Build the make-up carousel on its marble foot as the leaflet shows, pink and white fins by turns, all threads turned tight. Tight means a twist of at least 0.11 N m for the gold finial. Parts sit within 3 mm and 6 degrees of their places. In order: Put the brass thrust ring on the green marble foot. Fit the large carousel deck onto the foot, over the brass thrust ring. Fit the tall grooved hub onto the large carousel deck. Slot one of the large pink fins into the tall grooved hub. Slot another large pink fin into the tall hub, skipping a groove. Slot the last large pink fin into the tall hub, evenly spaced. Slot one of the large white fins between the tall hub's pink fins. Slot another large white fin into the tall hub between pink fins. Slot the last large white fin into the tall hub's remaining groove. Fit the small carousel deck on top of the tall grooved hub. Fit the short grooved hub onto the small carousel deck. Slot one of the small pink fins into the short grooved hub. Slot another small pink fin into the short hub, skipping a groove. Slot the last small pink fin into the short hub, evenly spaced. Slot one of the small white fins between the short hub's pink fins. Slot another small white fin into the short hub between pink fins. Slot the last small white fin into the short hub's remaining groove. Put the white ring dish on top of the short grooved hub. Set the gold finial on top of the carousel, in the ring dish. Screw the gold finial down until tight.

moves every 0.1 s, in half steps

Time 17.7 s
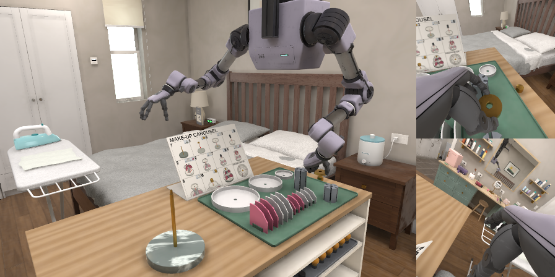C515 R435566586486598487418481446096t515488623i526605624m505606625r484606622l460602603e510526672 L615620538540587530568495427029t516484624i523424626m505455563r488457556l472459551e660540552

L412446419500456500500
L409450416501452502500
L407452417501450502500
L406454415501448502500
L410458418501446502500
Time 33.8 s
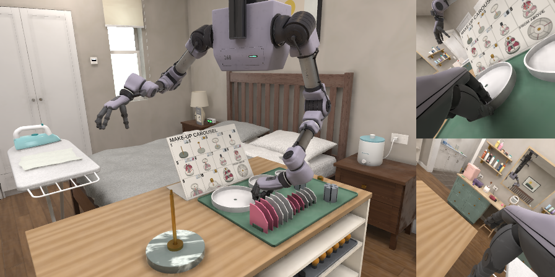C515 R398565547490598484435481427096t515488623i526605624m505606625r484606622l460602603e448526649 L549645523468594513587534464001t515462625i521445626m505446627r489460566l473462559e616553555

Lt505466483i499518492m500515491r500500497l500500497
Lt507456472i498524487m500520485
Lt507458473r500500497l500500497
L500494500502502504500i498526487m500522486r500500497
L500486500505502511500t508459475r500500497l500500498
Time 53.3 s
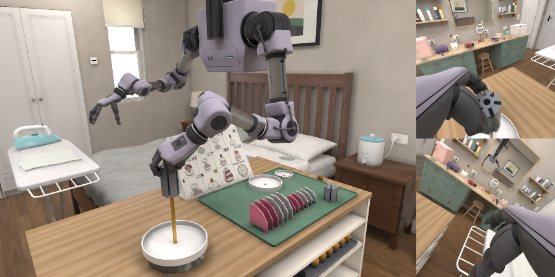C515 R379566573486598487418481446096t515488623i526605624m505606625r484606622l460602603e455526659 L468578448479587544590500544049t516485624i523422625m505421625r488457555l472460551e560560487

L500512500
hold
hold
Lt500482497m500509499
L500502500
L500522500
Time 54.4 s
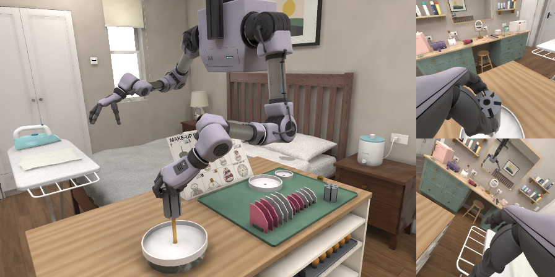C515 R379566573486598487418481446096t515488623i526605624m505606625r484606622l460602603e455526659 L468597448479587544590500543049t514485624i523422625m505421626r488457555l472460551e560561492

L500582500500500500500
L500582500
L499572498
L500560500t503482497i500508499
L500542500
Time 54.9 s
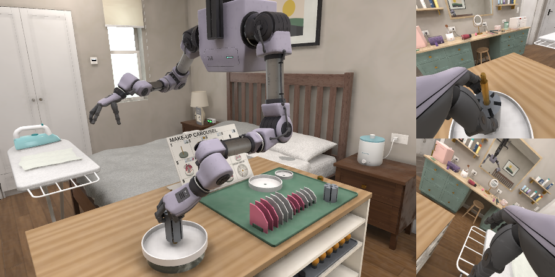C515 R379566573486598487418481446096t515488623i526605624m505606625r484606622l460602603e455526659 L468617448479587544590500543049t514486624i523422625m505421626r488457555l472460551e557562493

L500526500
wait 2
L500502500
hold
Lt501486498i500506499m500506498
Lt500495500i500502500m500502500
Lt499500500i500499500m500499500
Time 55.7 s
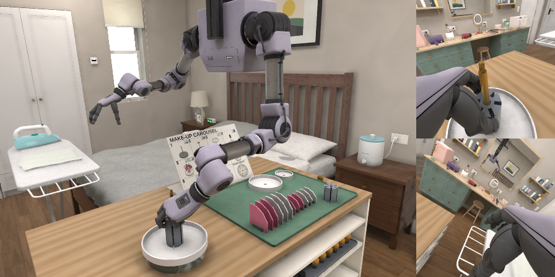C515 R379566573486598487418481446096t515488623i526605624m505606625r484606622l460602603e455526659 L468620448479587544590500543052t515488624i523421625m505420626r488457555l472460551e556562493

Lt500501500
Li500499500m500499500
Lt500501500i500499500m500499500
Lt500502500i500497500m500497500
Lt500506500i501494500m500494500r500501503l500501502
Lt500508500i501491500m500491500r500502506l501502505
Li501492500r500502507l501503506
Lr500501506l500501505
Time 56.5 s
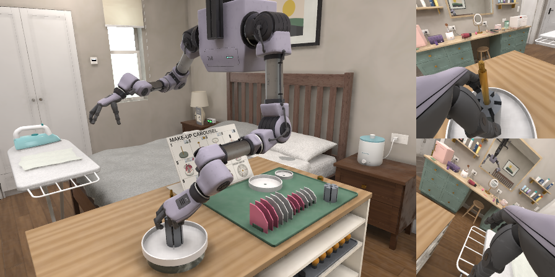C515 R379566573486598487418481446096t515488623i526605624m505606625r484606622l460602603e455526659 L468621448479587544590500543070t515496624i524411626m505411626r489459561l473462555e556562493

Lr500501504l500500504
L499498498
L504488489r500500502
L509478481r500500501
L514470472
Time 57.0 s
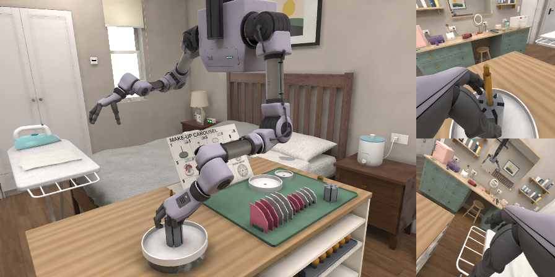C515 R379565573486598487418481446096t515488623i526605624m505606625r484606622l460602603e455526659 L469618446479587544590500543072t515497624i524410625m505410626r489460566l473462559e557561491

L514468472
L512470473
L510476478
L506486489
hold
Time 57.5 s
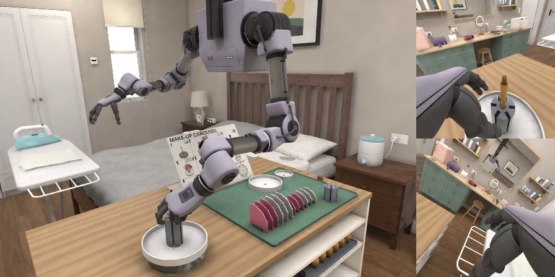C515 R379566573486598487418481446096t515488623i526605624m505606625r484606622l460602603e455526659 L472612440479587544590500543072t515497624i524410625m505410626r489460566l473462559e561560486

hold
L500500500
L502498499t500498500i500501500m500501500
L513494499t500494500i500505500m500505500
L527490501t500491500i499508500m500508500
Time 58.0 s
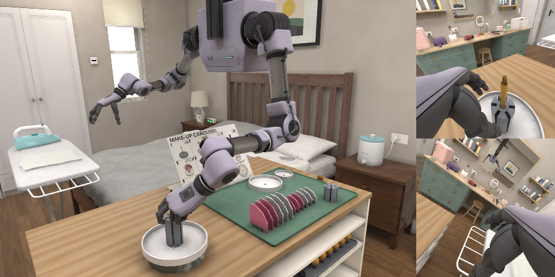C515 R379565573486598487418481446096t515488623i526605624m505606625r484606622l460602603e455526659 L473611440479587544590500543068t515495624i524411625m505411626r489460566l473462559e562560485

L551494514495498498500t500489500i499510500m500510499
L571502531489496494500t500489500i499510500m500511499
L592510553482492490500t500490500i499511500m500511500
L601512562480490489500t500490500i499511500m500511500
L604512569477490488500t500491500i499511500m500511500
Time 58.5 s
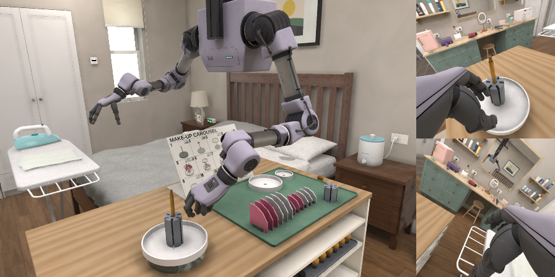C515 R379565573486598487418481446096t515488623i526605624m505606625r484606622l460602603e455526659 L492612449482593533588500548035t515478624i523428626m505428625r489460566l473462559e583557497

L602512570476490487500t500491500i499511500m500511500
L598512570477488484500t500491500i499506500m500505500
L600512571477488484500t500496500i500504500m500504500
L599514572477488484500t500497500
L599518572478490486500t500497499i500504499m500503499
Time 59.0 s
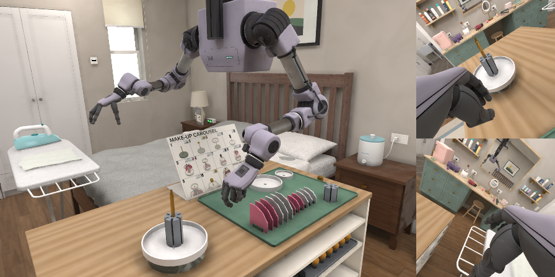C515 R379566573486598487418481446096t515488623i526605624m505606625r484606622l460602603e455526659 L519615466493599511583500556014t515468625i522439626m505439625r489460566l473462559e600547527

L592520568483492486500t500499500i500501500m500501500
L581520557486494489500
L558522541492496493500i500499500
L539522528497498497500
L518512510
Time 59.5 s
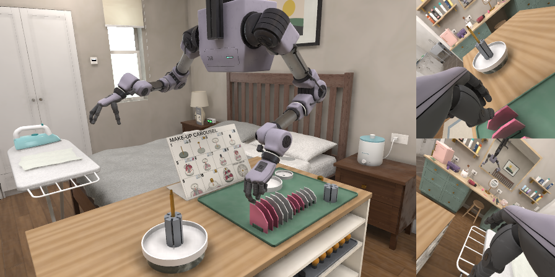C515 R379566573486598487418481446096t515488623i526605624m505606625r484606622l460602603e455526659 L538620479500600500580500560012t515467625i522440625m505440625r489460566l473462559e606535545

L506504504
Lt500499500
hold
L500504500
L499516498
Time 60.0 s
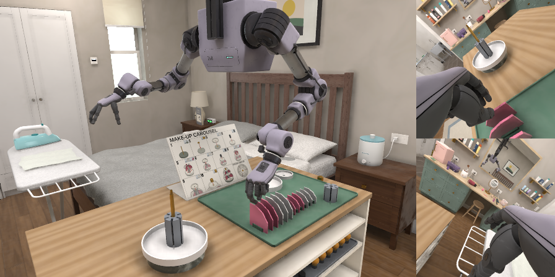C515 R379566573486598487418481446096t515488623i526605624m505606625r484606622l460602603e455526659 L538621479500600500580500560012t515467625i522440625m505440625r489460566l473462559e606534545

L497530497
L497538497
L500538500
L500530500
L500522500
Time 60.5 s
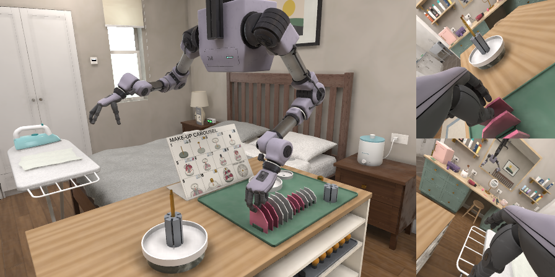C515 R379566573486598487418481446096t515488623i526605624m505606625r484606622l460602603e455526659 L538629479500600500580500560012t515466625i522440625m505440625r489460566l473462559e603538543

L500512500
hold
hold
hold
Lt500496500i500503500m500504500
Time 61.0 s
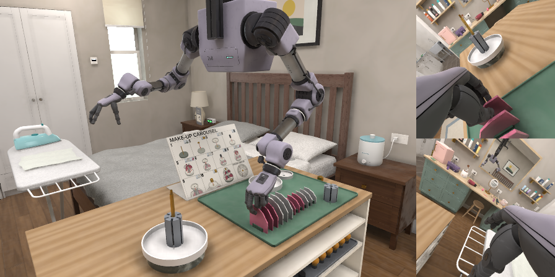C515 R379566573486598487418481446096t515488623i526605624m505606625r484606622l460602603e455526659 L538631479500600500580500560012t515466625i522440625m505440625r489460566l473462559e603539543

Lt500495500i500505500m500505500
L501498502t500495500m500505500
Lt500495500i500505500m500505500
Lt500495500i500505500m500505500
L503496501498500501500t500497499i500501500m500502499
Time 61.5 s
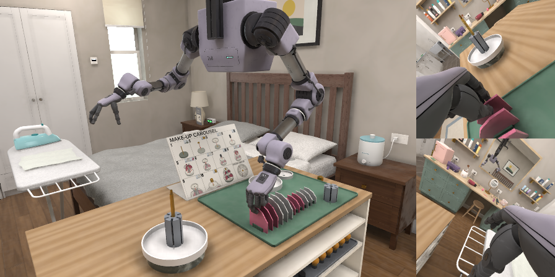C515 R379566573486598487418481446096t515488623i526605624m505606625r484606622l460602603e455526659 L538631479500600500580500560001t515462625i521445626m505446626r489460566l473462559e603538543

L503478503494506507500t501491496i500503498m500504497r500500499l500500499
L503454501492514510500t502484494i500506497m500507496r500500497l500500497
L496424495493518508500t502481493i499508497m500508496
L484402490497520503500t502483494i499509497m500508496r500500497l500500498
L468390482499526503500r500500497l500500498
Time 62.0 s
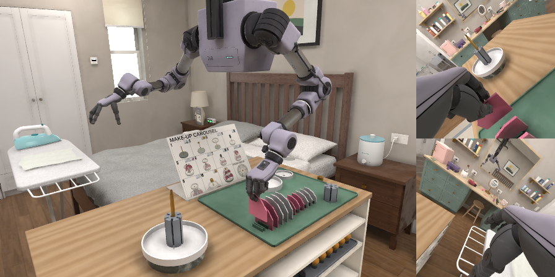C515 R379566573486598487418481446096t515488623i526605624m505606625r484606622l460602603e455526659 L537616478494600495586507551000t515460624i521445626m505446625r489460563l473462556e611532543

L454388471501536502500i499510496l500500498
L435392459501544502500i499509496r500500497l500500498
L423400452502548499500
L411412448502552499500r500499497l500499498
L405420447500556500500
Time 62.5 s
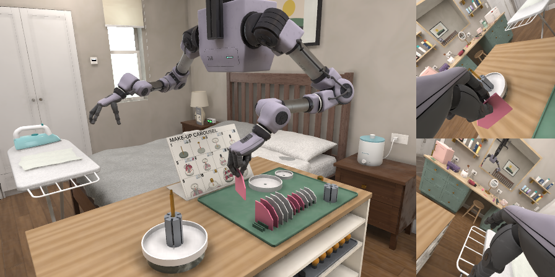C515 R379566573486598487418481446096t515488623i526605624m505606625r484606622l460602603e455526659 L520589469493600498599507514000t515460624i521445625m505446625r488460558l473462553e618535511

L398426441501560502500
L397434439502558499500r500499499l500499498
L394440436502558499500
L388446437503560501500
L384452439501560502500r500499499
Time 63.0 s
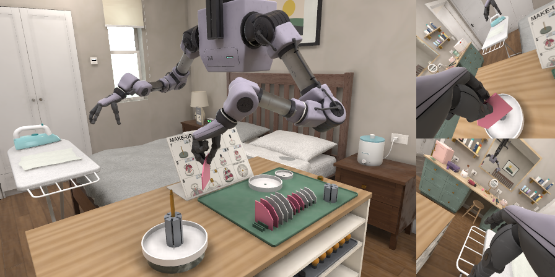C515 R379566573486598487418481446096t515488623i526605624m505606625r484606622l460602603e455526659 L493573454493600502592507462000t515460624i521445625m505446625r488458557l472460551e588549474

L381458442500558500500
L385470449500554500500
L396484460500546500500
L416504475500536500500
L432522487499528498500
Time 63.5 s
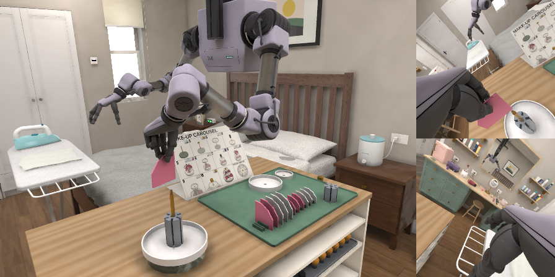C515 R379566573486598487418481446096t515488623i526605624m505606625r484606622l460602603e455526659 L468567442494600506568508427000t515460624i521445625m505446625r488457556l472460551e537551468

L454548495499524498500
L465568501498526501500
L476596505498530501500
L483608506498530501500
L491594504500520500500
